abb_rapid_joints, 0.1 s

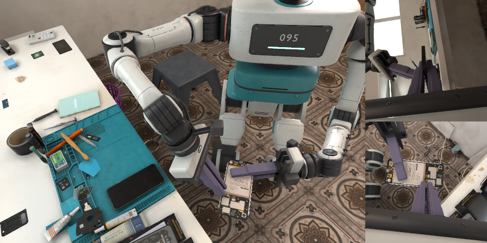R joints 98 46 -94 88 -66 71 -43, 529 -141 84, 6 46 -89, 99 -12 0, 5. L joints 10 5 -23 102 81 -51 26, 464 -107 50, 30 -95 0, 0 0 -100, 8. Torso joints 206. Camera 814 -131 640, -65 -20 -73, -21 97 -8
T_ROB_R: MoveAbsJ [98.1,45.5,-94.0,88.4,-66.2,71.1,-43.0], vmax, fine, tool0;
T_ROB_R: g_MoveTo 5.5;
T_ROB_L: MoveAbsJ [10.4,4.7,-22.9,102.2,81.4,-50.9,26.3], vmax, fine, tool0;
T_ROB_L: g_MoveTo 7.5;
Set_torso [205.5];

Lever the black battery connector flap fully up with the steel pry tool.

T_ROB_R: MoveAbsJ [97.8,43.4,-93.9,84.7,-64.0,73.5,-42.1], vmax, fine, tool0;
T_ROB_R: g_MoveTo 0.4;
T_ROB_L: MoveAbsJ [10.6,4.6,-22.9,101.9,82.1,-51.2,25.6], vmax, fine, tool0;
T_ROB_L: g_MoveTo 0.2;
